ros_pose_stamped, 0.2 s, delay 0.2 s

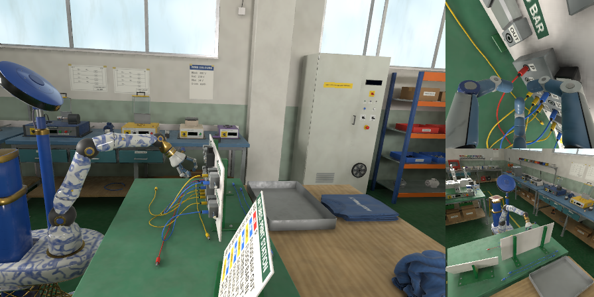R 654 163 154, 69 -1 -72, 37 -85 37, 26, tips 0 -21 133, 18 11 133, -18 10 133. Base. Camera 627 -1219 647, 13 96 -24, 99 -12 4
pose: {position: {x: 0.6543, y: 0.1635, z: 0.1543}, orientation: {x: 0.893, y: 0.251, z: 0.358, w: 0.107}}
gripper: {position: 0.0260}
thumb: {thumb_x: 0.0000, thumb_y: -0.0207, thumb_z: 0.1326}
index: {index_x: 0.0183, index_y: 0.0107, index_z: 0.1326}
middle: {middle_x: -0.0182, middle_y: 0.0104, middle_z: 0.1325}
base: {forward: 0.0000, left: 0.0000, turn_left: 0.000}

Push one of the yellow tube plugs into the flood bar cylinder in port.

pose: {position: {x: 0.6548, y: 0.1634, z: 0.1549}, orientation: {x: 0.893, y: 0.251, z: 0.358, w: 0.107}}
gripper: {position: 0.0266}
index: {index_x: 0.0180, index_y: 0.0108, index_z: 0.1327}
middle: {middle_x: -0.0187, middle_y: 0.0106, middle_z: 0.1329}
base: {forward: 0.0000, left: 0.0111, turn_left: 0.000}
